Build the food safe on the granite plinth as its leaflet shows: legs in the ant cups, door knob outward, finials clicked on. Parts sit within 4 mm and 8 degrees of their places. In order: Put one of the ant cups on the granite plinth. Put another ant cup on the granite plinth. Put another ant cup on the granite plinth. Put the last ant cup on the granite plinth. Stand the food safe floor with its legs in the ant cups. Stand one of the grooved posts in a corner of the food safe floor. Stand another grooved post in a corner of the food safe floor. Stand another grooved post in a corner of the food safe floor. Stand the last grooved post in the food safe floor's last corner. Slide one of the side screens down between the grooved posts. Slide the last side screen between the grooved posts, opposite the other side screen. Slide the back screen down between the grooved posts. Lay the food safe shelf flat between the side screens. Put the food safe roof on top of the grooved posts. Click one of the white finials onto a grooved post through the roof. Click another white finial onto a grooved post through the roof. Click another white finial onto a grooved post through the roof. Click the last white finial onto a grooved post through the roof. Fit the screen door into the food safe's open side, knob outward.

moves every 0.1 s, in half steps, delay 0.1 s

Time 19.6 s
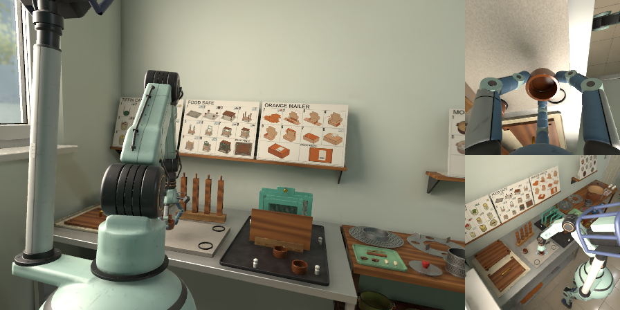C509 R431614527501600500421501439047t500469646i527517646m474515646e439484473

R416510504500482502500
R452520502500490502500
R480528499500496502500
R496520500
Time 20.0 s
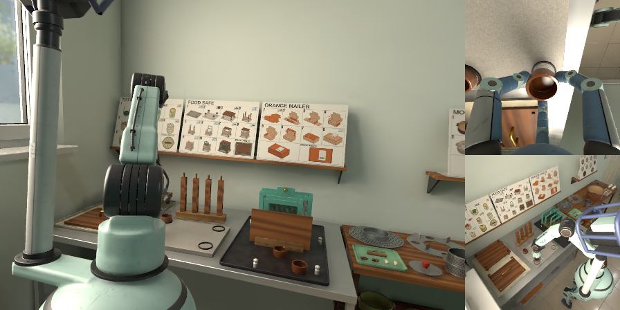C509 R415617527500600500428500430047t500469646i527517646m474515646e432488475

hold
hold
hold
R500510500
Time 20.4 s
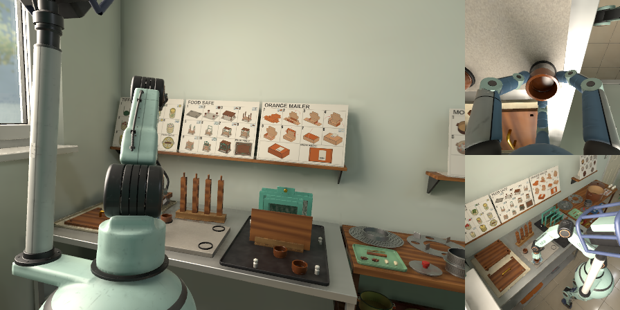C509 R415618527500600500429500430047t500469646i527517646m474515646e432489476

R500520500
R502522500
R502518500
R500514500
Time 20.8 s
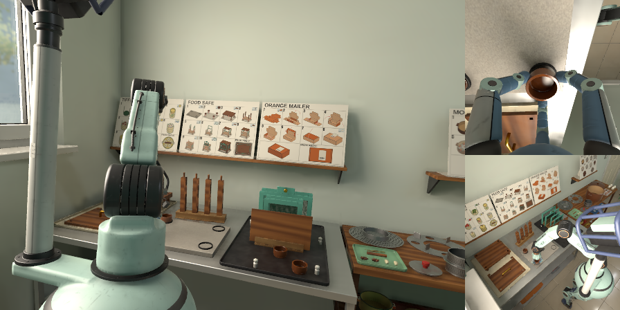C509 R415622527500600500429500430047t500469646i527517646m474515646e431491478

R500512500
R500508500
hold
hold
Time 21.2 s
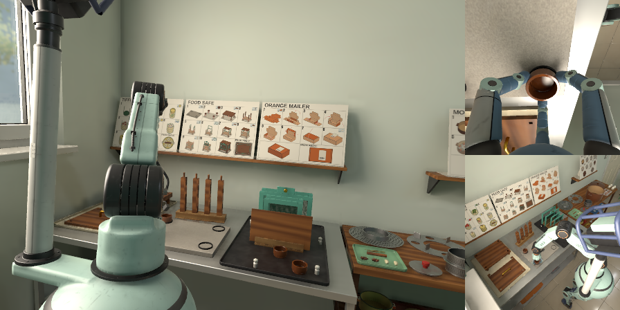C509 R415624527500600500429500430047t500469646i527517646m474515646e431492478

Rt500510497i488491496m512494496
Rt500503499i496497499m504498499
Rt500499500i501501500m499500500
Rt500497500i503502500m497501500
Rt500495500i504502500m496502500
Rt500491500i507504500m492505500
Rt500493500i505502500m493504500
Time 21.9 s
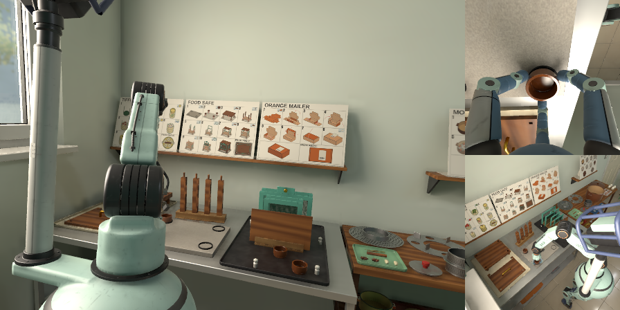C509 R415625527500600500429500430057t500463646i532519647m469518646e431492478

Rt500496500
Rm498501500
hold
R500496500t500498500i502501500m498501500
R500474500
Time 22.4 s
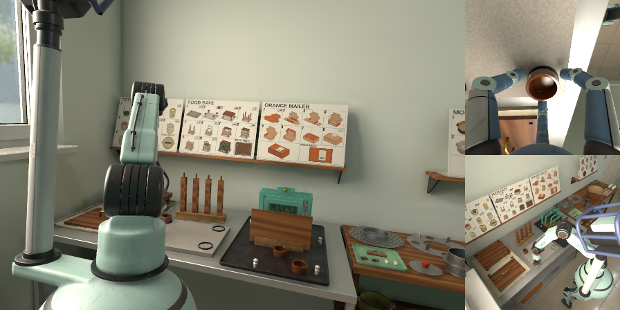C509 R415624527500600500429500430066t500459646i535520647m464520646e431492478

R506452500t500497500i504502500m497502500
R536448496500506500500
R571458489500512500500t500498500
R597474486500514500500
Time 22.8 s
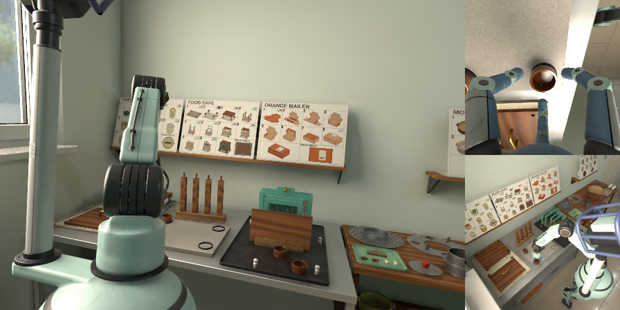C509 R421615526500600500426500432072t500456646i538522647m462522646e437485473

R611486485498518500500
R617492483498520500500
R619492483500520498500
R621492482500520498500
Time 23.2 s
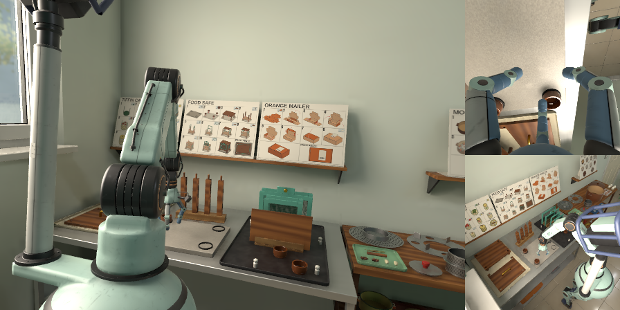C509 R445612523499600500418499443073t500455646i539522647m462522646e450481470

R619490481500520498500
R617492483500520498500
R617492485498518500500
R619492485498518500500
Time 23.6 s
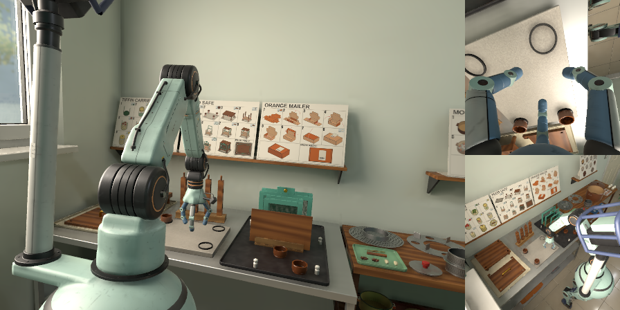C509 R472610519499600500410499456073t500455646i539522647m462522646e463480467

R621492484500520498500
R619492481500520498500
R617492481500520498500
R617492483500520498500
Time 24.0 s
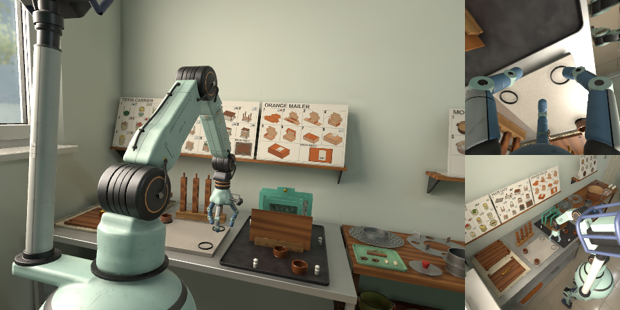C509 R498608516499600500405499470073t500455646i539522647m462522646e476481464

R619492483500520498500
R621494484500520498500
R619492483500518498500
R619492483498520498500
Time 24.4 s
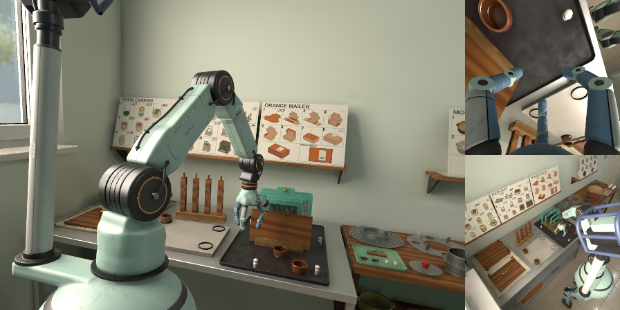C509 R525606512499600500401499485073t500455646i539522647m462522646e488486461

R613496485498520498500
R597508486500516498500
R575522489500512498500
R540530494
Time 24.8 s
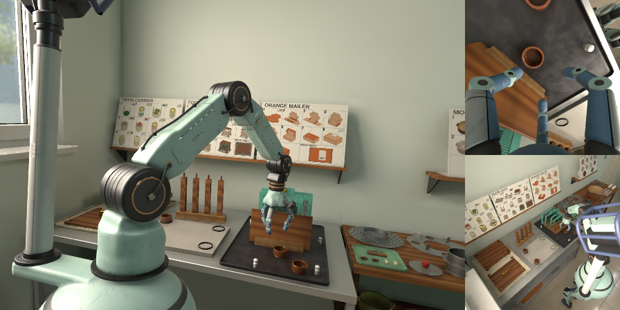C509 R548607509499600500400499498073t500455646i539522647m462522646e500494460

R516532499500502498500
R504520500
hold
hold
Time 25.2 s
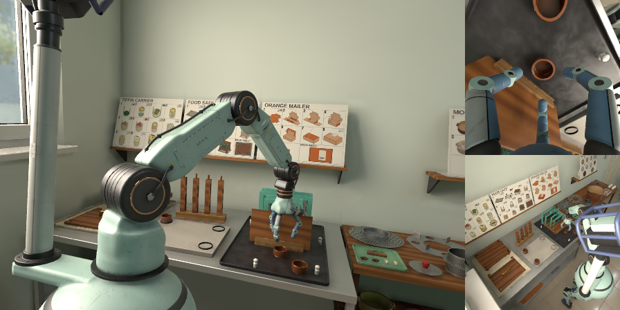C509 R552612508500600500400500500073t500455646i539522647m462522646e502497461

R500524498502500500500i499500500
R500548498t500504500i495497500m505497500
R500556498500502500500i496498500m504498500
R500550498t500505500i496497500m504497500
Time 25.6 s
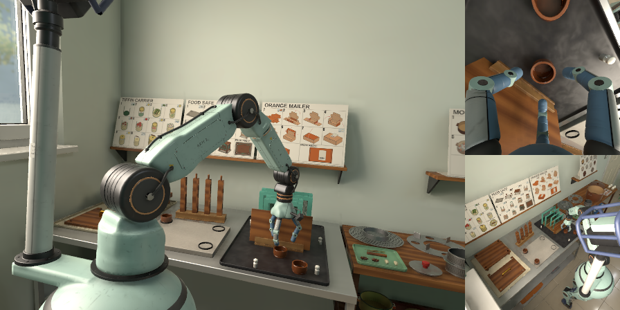C509 R552619508500600500400500500069t500457646i537521647m463521646e504502463

R500544498i496497499m504497499
R500536498t500508499i490494498m510494498
R500520500t500505500i496498500m504498500
Rt500504500i497498501m503498501
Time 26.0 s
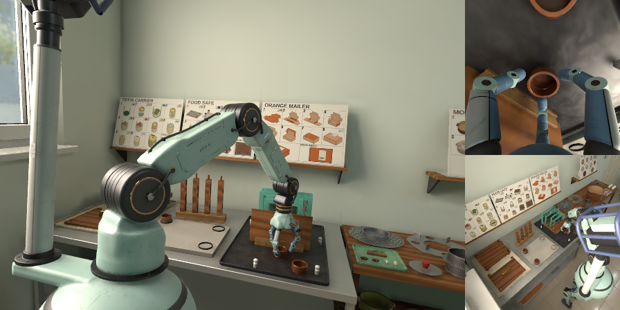C509 R552628508500600500400500501054t500463646i530517646m470517645e506506465

Rt500504501i502501501m498502501
hold
Rt500505500
Rt500506500i501501500
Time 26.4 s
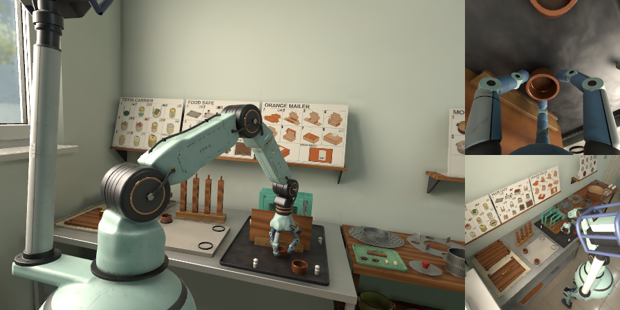C509 R552628508500600500400500501052t500468647i531517647m470518646e506506465

Rt500506500
Rt500505500
Rt500503499i495497499m505496499
Rt500507497i488493497m512492497
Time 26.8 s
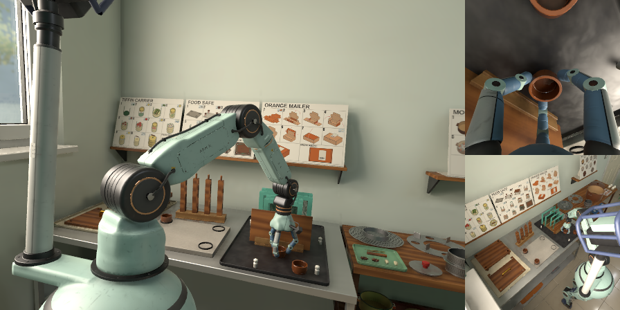C509 R552628508500600500400500501051t500473647i531518647m469519646e506506465

Rt500511495i482490494m519488494
Rt500512495
Rm517490494
Rm517491494
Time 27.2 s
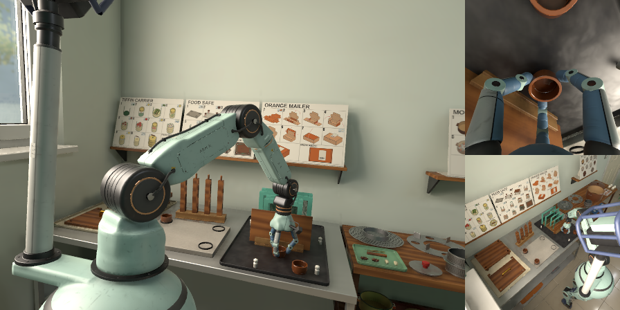C509 R552628508500600500400500501047t500474646i529516646m470517646e506506465

hold
Ri484492494
R500496500
R500474500
R498448502
R485422511500496500500
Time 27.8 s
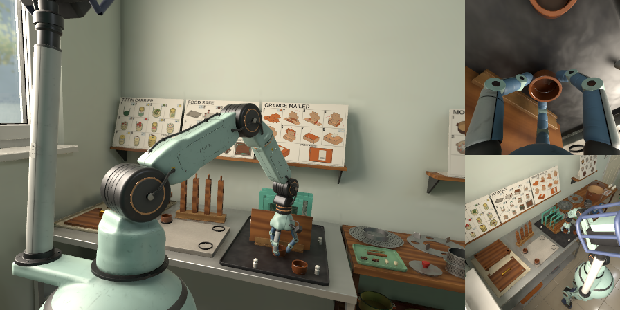C509 R552624508500600500400500501047t500474646i529516646m470517646e504503463

R471406523500490500500
R456404532500486500500
R448406540500486502500
R442408545500484502500
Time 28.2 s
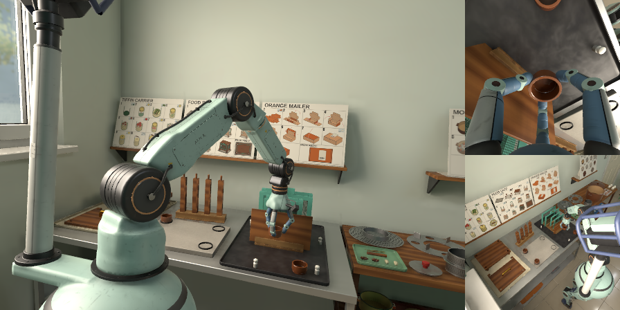C509 R544604513501600501400501493047t500474646i529516646m470517646e494490461

R438412549500482502500
R427428557498482500500i483493494
R417448564498482500500
R413474568500484502500
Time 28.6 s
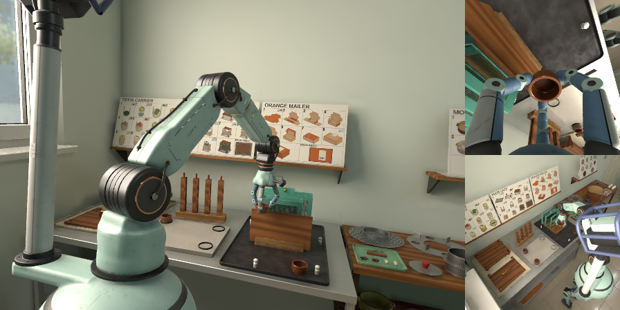C509 R529586525501600500402501480047t500474646i529517646m470517646e483484462

R411496570500484502500
R409520570500482502500
R413540568502482500500
R423560561502482500500
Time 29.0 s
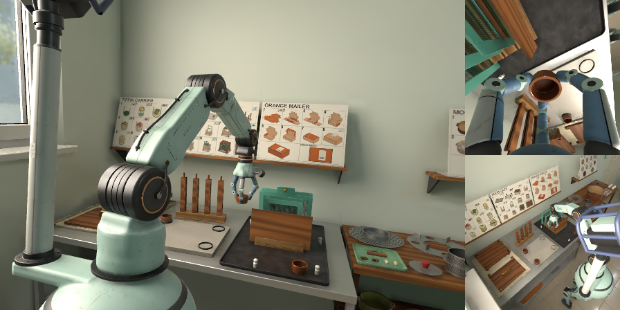C509 R509587540500600500406500467047t500474646i529517646m470517646e476488471

R432576553500484502500
R438584547500484502500
R442586543502484500500
R456574532502488500500
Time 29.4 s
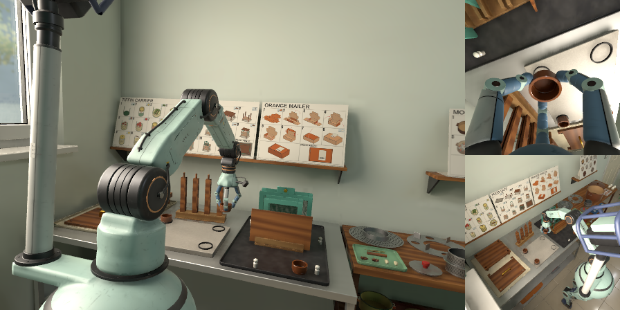C509 R494604552500600500411500455047t500474646i529517646m470517646e471500481

R473558519502492500500
R488546509
R494536506
R498520502
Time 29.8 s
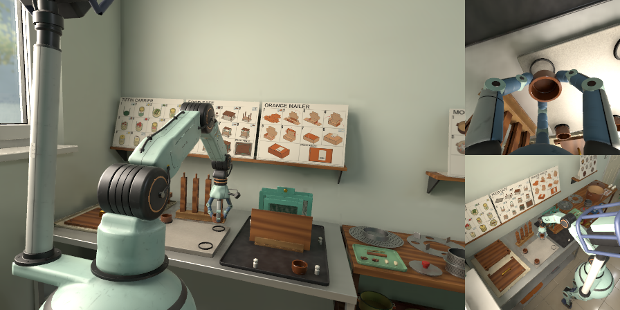C509 R488617556500600500413500451047t500474646i529517646m470517646e470508486

hold
hold
hold
R504508500
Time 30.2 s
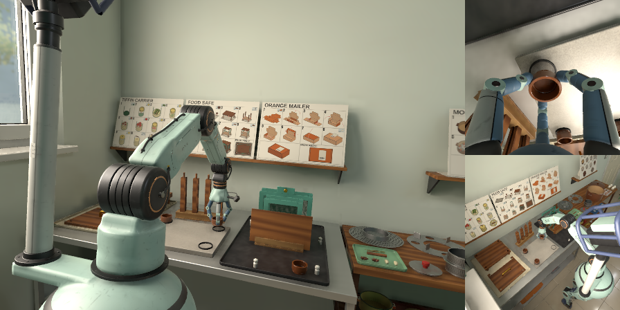C509 R488618556500600500413500451047t500474646i529517646m470517646e470508486

R508518500
R508520500
R506518498
R502516498
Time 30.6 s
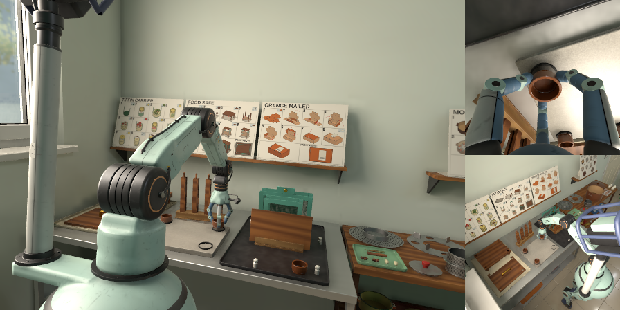C509 R490622556500600500413500451047t500474646i529517646m470517646e471511487

R500514500
hold
R500502500t499510496i483493494m518491493
hold
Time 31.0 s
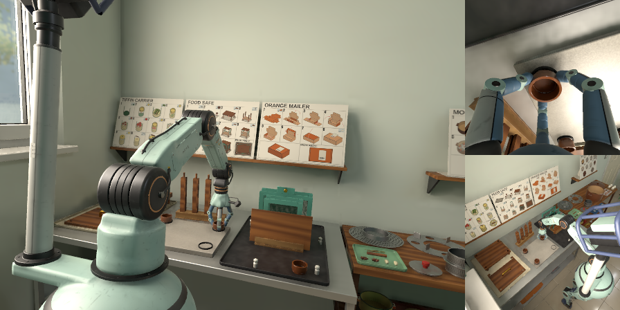C509 R490624556500600501413500451047t500474646i529517646m470517646e471512487

hold
Rt500505498i491497497m509496497
Rt500501500i500500501m500500501
Rt500498500i502501500m498501500
Rt500496500i504502500m497502500
R500502500t500487500i508505500m492505500
Rt500487500i508504500
Rt500491500i503502500m497502500
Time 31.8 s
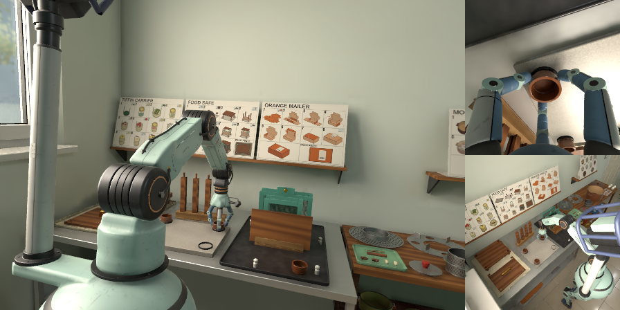C509 R490624556500600500413500451061t500465646i534520647m465521647e471512487

Rm501499500
hold
Ri499499500m502499500
R500486500t500498500i501500500m499500500
R500460500
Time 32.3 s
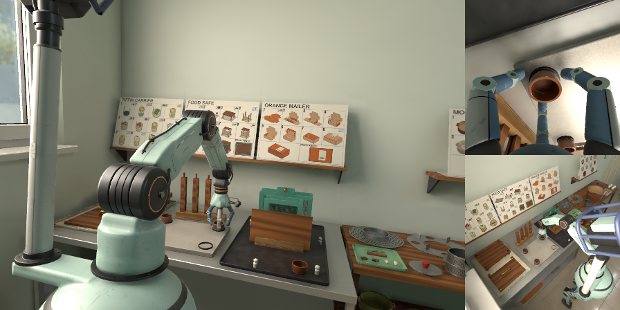C509 R490624556500600500413500451067t500459646i536521647m464521647e471511487

R495440482500506500500t500496500i503502500m497502500
R486434449500518500500
R496444420500530500500i502501500
R520458403498540500500
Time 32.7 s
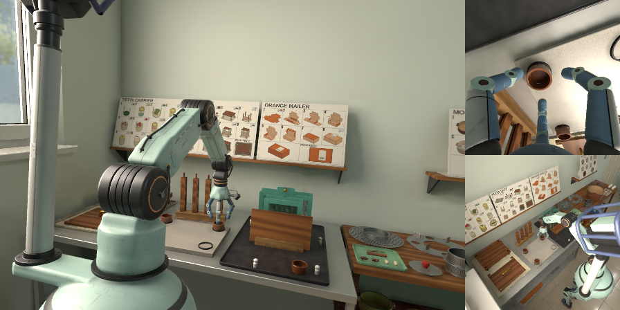C509 R488612548500600501409501459073t500455646i538522646m461522647e469495479

R551474402498542502500
R578488413498542502500
R596496424498540500500
R599498426498540500500
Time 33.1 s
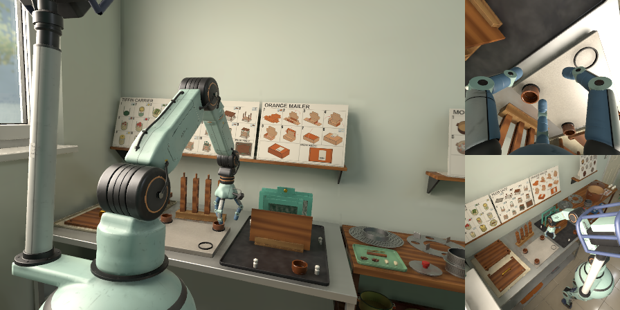C509 R501607528500600501401500490074t500455646i539522646m461523647e477486468

R597496426498540500500
R597494426498538500500
R597496426498538500500
R597498426498540498500
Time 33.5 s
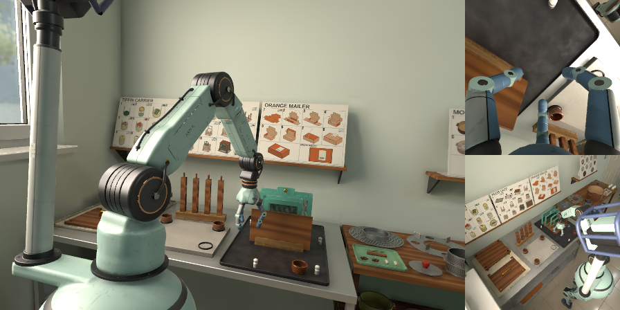C509 R524606512499600501402499520074t500455646i539522646m461523647e487484460

R597498426498540498500
R598496424498538500500
R600496424500538500500
R597496426500540498500
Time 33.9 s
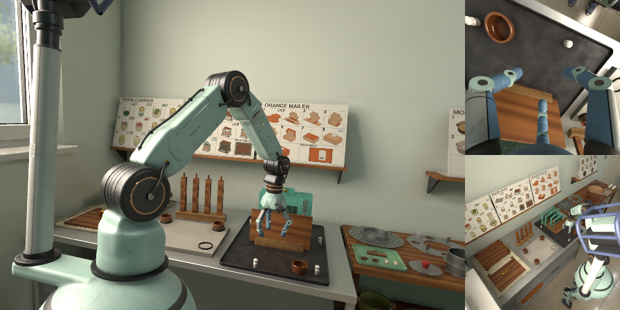C509 R546605495499600500413499549074t500455646i539522646m461523647e498485452

R589504432498536498500
R575518443498530498500
R548528464498520498500
R523534483500510500500
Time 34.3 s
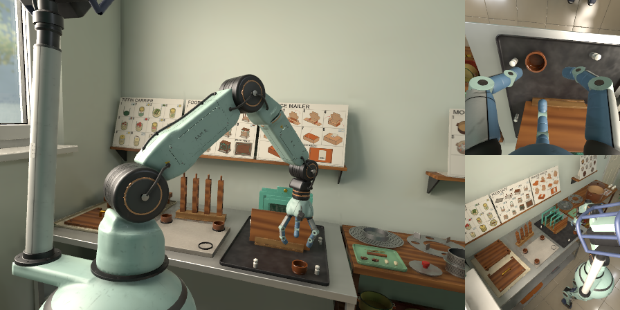C509 R564607482500600500428500569074t500455646i539522646m461523647e507490447

R508528494
R502512500500500498500
hold
hold
